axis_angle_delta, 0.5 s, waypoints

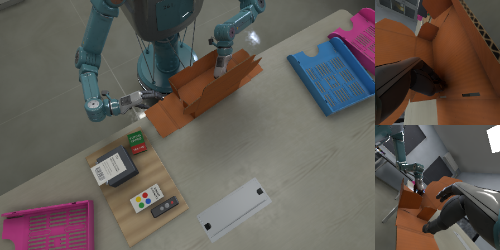R 478 -315 855, 23 66 -71, 23 67 70, 78, tips 15 0 125, 21 93 126, 4 94 125. L 534 24 769, 39 22 -89, -53 85 -2, 0, tips 14 -39 124, 19 -51 125, 2 -51 125. Base. Camera 902 -425 1744, -28 18 -94, 55 84 0

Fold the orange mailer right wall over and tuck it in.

right position: -2.5 -8.5 -8.6; rotation: 0.76 -0.24 -0.60 3.3; gripper: 7.8; thumb: 0.0 0.0 0.0; index: 0.0 0.0 0.0; middle: 0.0 -0.1 0.0
left position: -0.1 0.1 -0.9; rotation: 0.53 0.84 -0.08 1.1; thumb: 0.5 -3.0 -1.4; index: 0.1 1.7 -0.9; middle: 0.3 1.1 -0.6
base: 0.0 0.0 0.0
